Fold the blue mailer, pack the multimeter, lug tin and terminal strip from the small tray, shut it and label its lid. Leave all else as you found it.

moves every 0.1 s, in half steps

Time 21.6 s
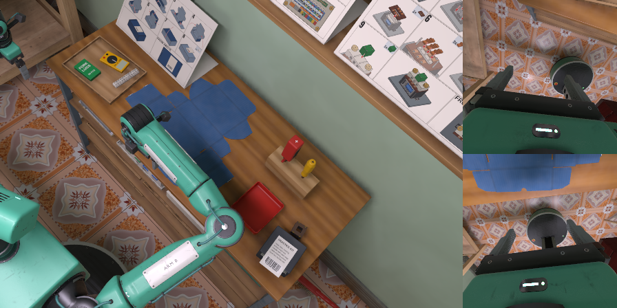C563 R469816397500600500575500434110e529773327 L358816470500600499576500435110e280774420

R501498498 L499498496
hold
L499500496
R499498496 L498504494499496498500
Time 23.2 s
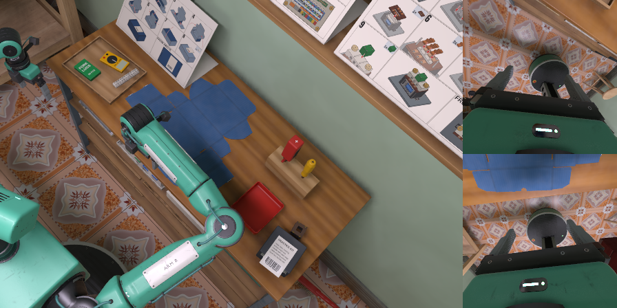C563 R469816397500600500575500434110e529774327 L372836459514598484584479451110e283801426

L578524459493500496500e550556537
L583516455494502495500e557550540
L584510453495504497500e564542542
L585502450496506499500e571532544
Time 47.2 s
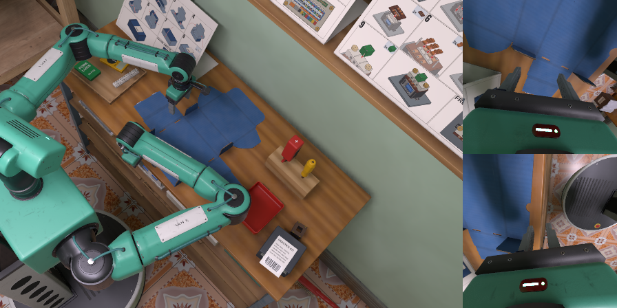C563 R466853411512599511444516419030e536793350 L496843462497600496440495420084e408801489

R444516571510544499500 L541500519497538503500e540492480
R451514562508536500500 L536498517499532502500e538494481
R467510543506524500500 L526500509498524501500
R481504522504514501500 L514498504500514500500
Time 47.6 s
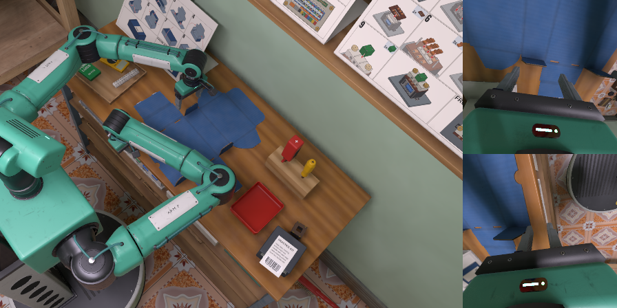C563 R458856423516598512426520435030e526796366 L503844465494600495424492435084e415799486

R492500509 L504498499
L501498498500500500503
R499498498502500499500
hold
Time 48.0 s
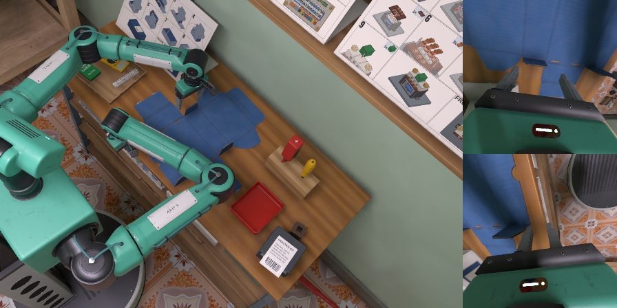C563 R457856424516598513425521437030e525796367 L503843465494600495424492436087e415799485

hold
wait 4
R501498498 L499500496
hold
R501498498
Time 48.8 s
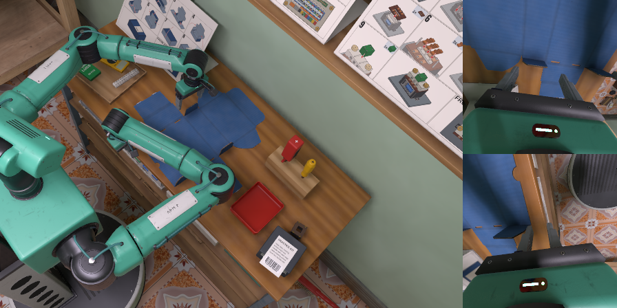C563 R457856424516598513425521437030e525796367 L503844465494600495424492436087e415799485

hold
hold
R500504500 L502518499500500500496
R502508501 L504540499500500500493
R502508501500502500500 L504552499
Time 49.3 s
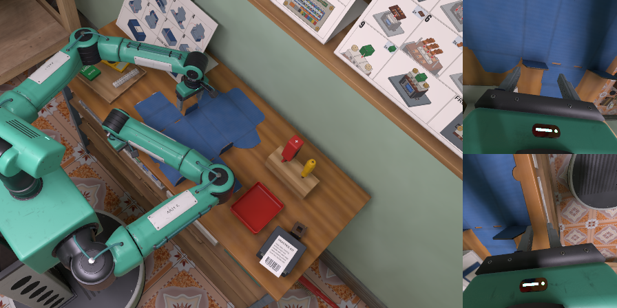C563 R458857424516598513426521437030e525797366 L504848465494600495424492436080e416801485

R502506501 L502548501502500499494
R505504503 L499532498
R508500506 L496510495
L488484489498500501500
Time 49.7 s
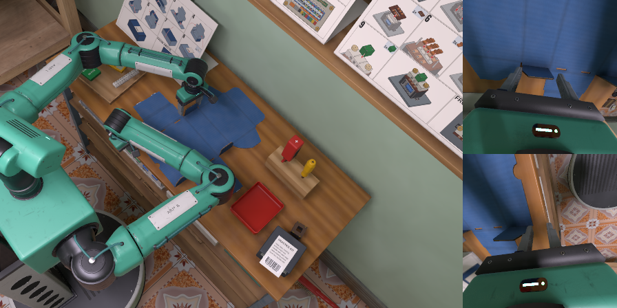C563 R459858425516598513425520437029e526797366 L504855465495600496424493435075e415805485

L480468481497500503495
L472462475495500506500
L466466470494500508490
L461474466494500508500e488488508
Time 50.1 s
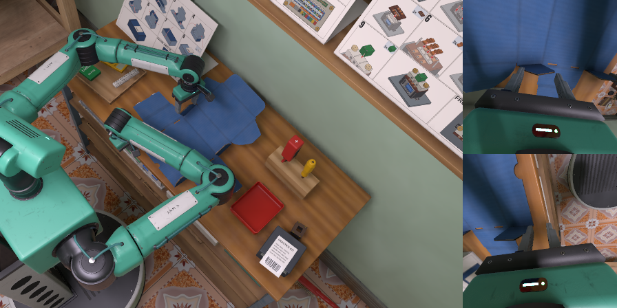C563 R459858425516598513425520437028e526797366 L500848462493600494424491435065e413802486

L458484464494502508492
L458494462493502510500
L458506464491500513496
R507500504503500497500 L463516467491500511500
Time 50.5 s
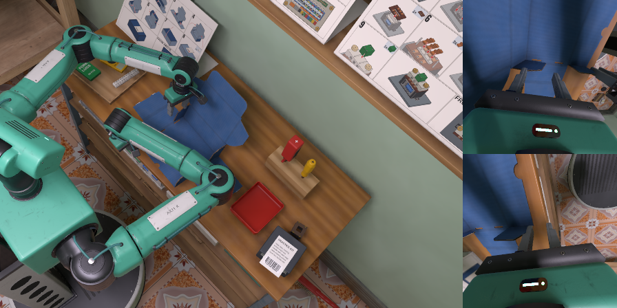C563 R459858425516598513425520437028e526798366 L492845455489599490425485436054e410801488

R510500505506500492500 L467524472491500511500
R513494509514500483500 L478522481
R516486512520500475500 L490518493
R521482515523502472500
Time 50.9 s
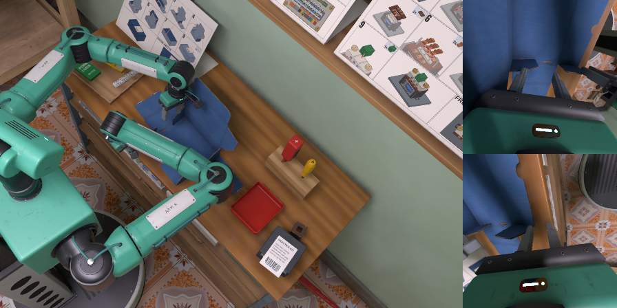C563 R460857426524595519427531439029e524794368 L488846451486598487425481436054e409803489

R519484515525502472500
R522486517525500472500
R522486519525500472500
R526486517525500472500
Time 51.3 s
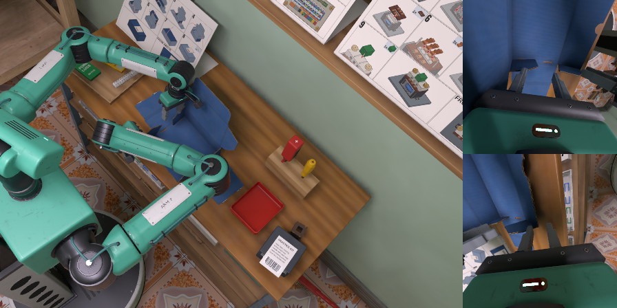C563 R464854430544582537437557447028e521789371 L488846452486598487425481436054e409803489

R526488519525500470500
R529488521523500472500e482474516
R530486525522500475493e478462517
R538482529517502480500e486462508
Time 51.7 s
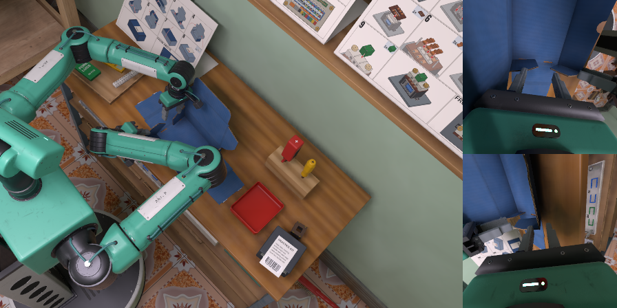C563 R468850434558565549450576458021e517783375 L488846452486598488425481436054e409803489

R543480533511502486500
R545484533506500492500
R539490528 L494512495499500504500
R526494517 L492516494505500494500
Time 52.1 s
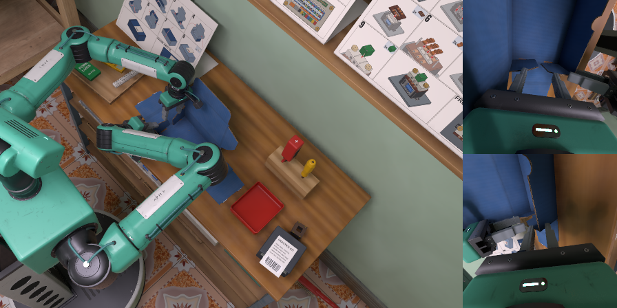C563 R476847440562558552456581463022e518778374 L488847452487598488425482436054e408803489

L491518492511500486500
L490516493508500491500
L491514492
hold
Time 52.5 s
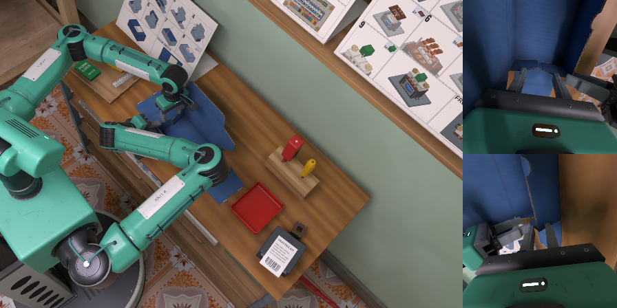C563 R478847441562558552455581462022e518778373 L488847451496600495424494435056e405803490

hold
R505484461495500506503 L492514494
R509472422491500511511 L492516494498500507500
R522472404485500519500
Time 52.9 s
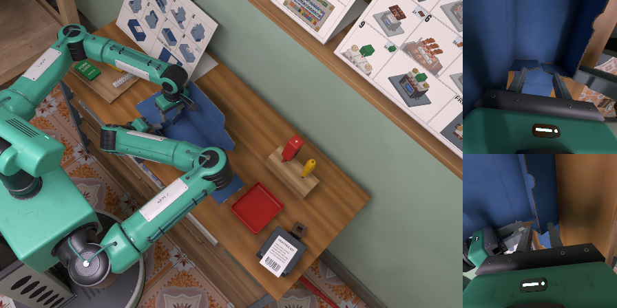C563 R478845436561561551453579460033e522776368 L487847451496600495424494435056e405803490

R537480406480500523508
R554484415478500525500
R566484427477500528507
R575484434475500528500
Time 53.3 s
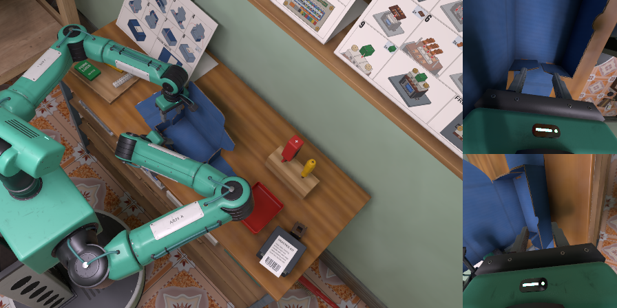C563 R487841417549577541441564450048e537773344 L487847451495600495424493435055e405803490

R579486442475500528504e546494364
R581488458475502530500
R583494476474502531500
R581502499474500531500
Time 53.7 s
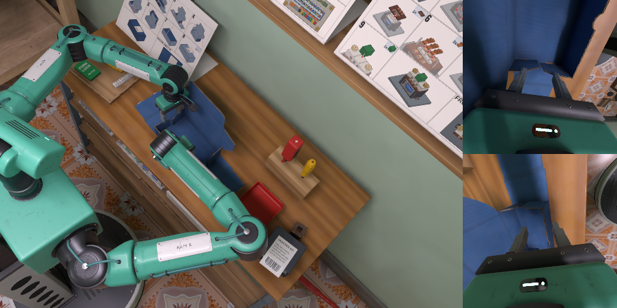C563 R506839406527593523429536440052e544773319 L487847451495600495424493435056e405803490

R580510516474500531500
R574516526475500528500
R562524528478500525500
R537536518483500520500
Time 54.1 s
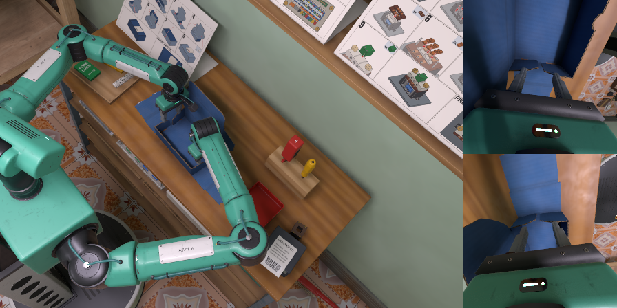C563 R522842410505600505424507436052e545779319 L487847451495600495424493435055e405803490

R514544506489500512500 L493512496
R504538499 L493494496
R502532493 L489476499499498502486
R502534491499500498503 L474470518505486494500
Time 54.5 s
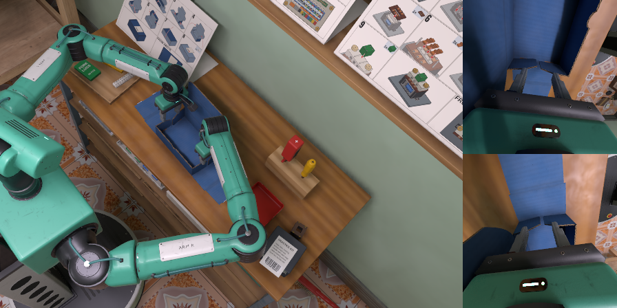C563 R525847412500600501424500435050e545782321 L486845451494600495425493435042e405802490

R500534492498500501500 L460476541510470491488
L451494552508450493500
L451506554503432497489e435502519
L451512552500424500500e436502517
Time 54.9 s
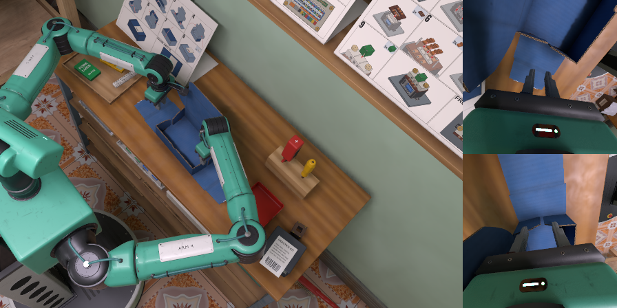C563 R525847411500600501424501435051e545782321 L476843461500600500452500413019e391801495

L452512551498422501492e437504514
R500534492e501510502 L457518552498422501500e443508510
L461524553500424500496
L469534551501424502500
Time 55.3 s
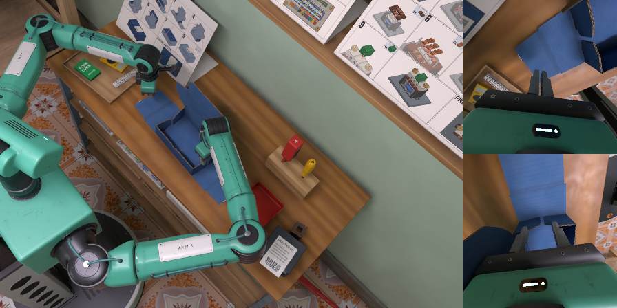C563 R525847411500600501424501435051e545781321 L468847471500600499501499400004e378803498

L477540548500424500495
L484542544500428500500
L488538537500438500500
L493528525500458500500
